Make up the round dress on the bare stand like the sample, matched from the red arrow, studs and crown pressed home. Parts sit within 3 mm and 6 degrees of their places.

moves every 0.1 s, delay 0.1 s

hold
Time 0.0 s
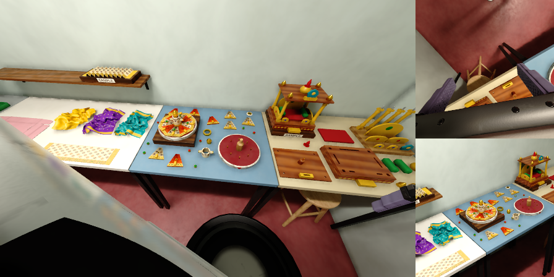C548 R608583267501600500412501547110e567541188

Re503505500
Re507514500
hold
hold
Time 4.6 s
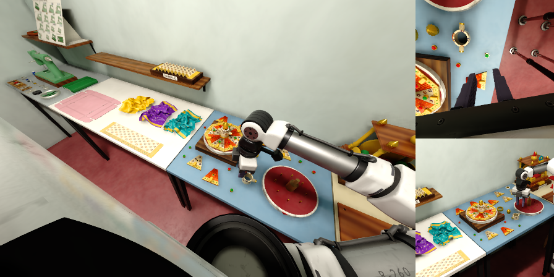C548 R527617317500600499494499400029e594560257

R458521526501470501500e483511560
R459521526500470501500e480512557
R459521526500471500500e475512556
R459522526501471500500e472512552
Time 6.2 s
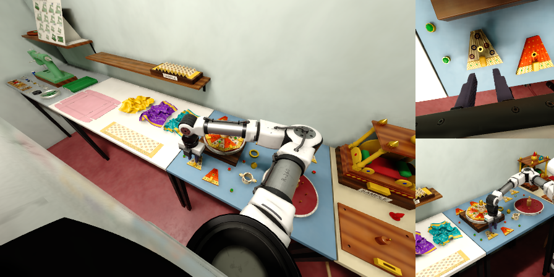C548 R479643346500600500589500455029e563575315

R502510505
R502518505500501500500
R502523504e498510501
R501522503e498509501
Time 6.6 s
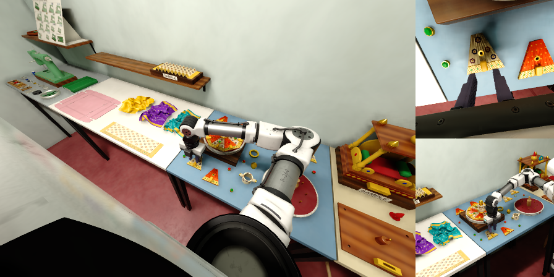C548 R480647348500600500589500455029e563577315

R500518501e498508501
R500513500e499508500
R500508500e500503500
hold
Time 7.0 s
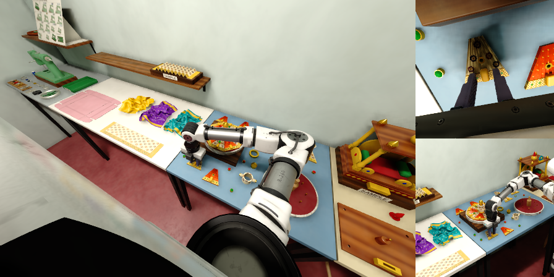C548 R480656349500600500589500454029e562581315

R500501500
hold
hold
R500500500500500501471
hold
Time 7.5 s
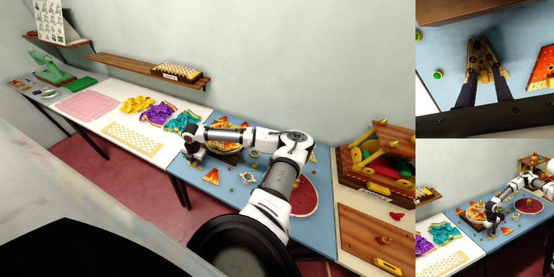C548 R480656349500600500589500454029e562581316

R500500500500500500500
hold
hold
hold
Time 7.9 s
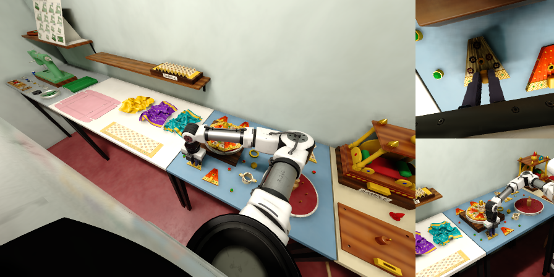C548 R480656349500600500589500454013e563581315

R501497500
R502491499
R509484492
R521479482
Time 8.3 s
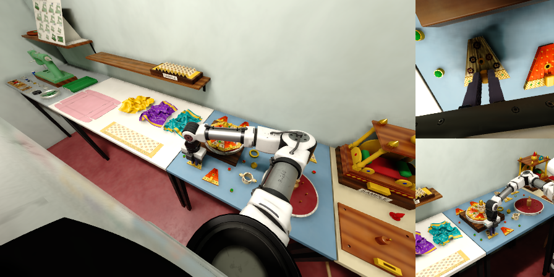C548 R482652348500600500589500454013e565579314

R533479472
R542482466499501500500e539485458
R546485464499501500500e540485449
R549488464e537485443
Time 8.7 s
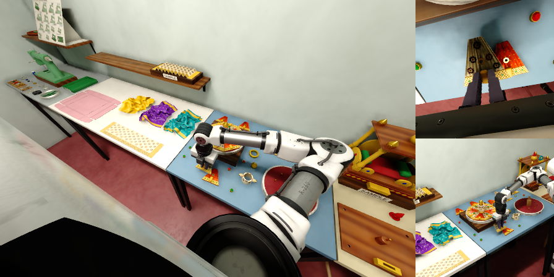C548 R496646336500600500589500454013e576575303

R550491465
R551492466499501500500
R552493467
R553494469e518489422
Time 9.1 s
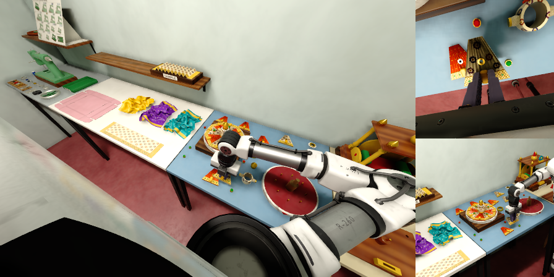C548 R518641322500600500588500453013e591570276

R553496471500500500500e509489423
R554497473e502489425
R555498474500501500500
R557499475
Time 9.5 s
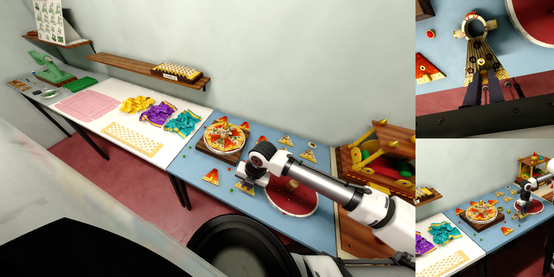C548 R541640309500600500588500453013e595566242

R557501477
R558503478500501499500e485496448
R555505480e485496460
R550507483e488500470
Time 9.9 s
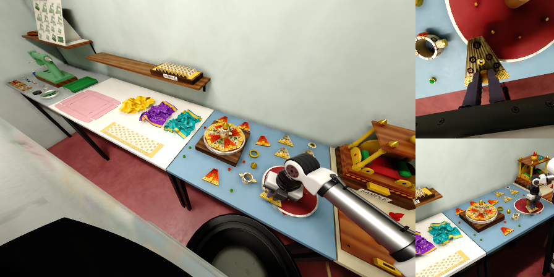C548 R568641298500600500587500451013e589564212

R539509488e492503480
R524510493
R512508497
hold
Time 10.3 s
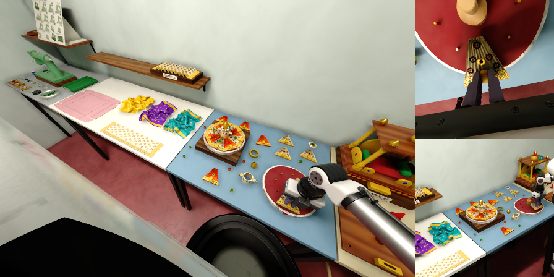C548 R580643295500600500587500452013e586565207

R500501500
hold
hold
R500501501
R502503501
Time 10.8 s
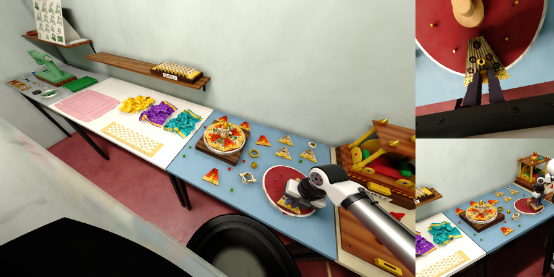C548 R580644294500600500587500451013e587565207

R503504502500501500500
R503505502
R501505501
R500505500
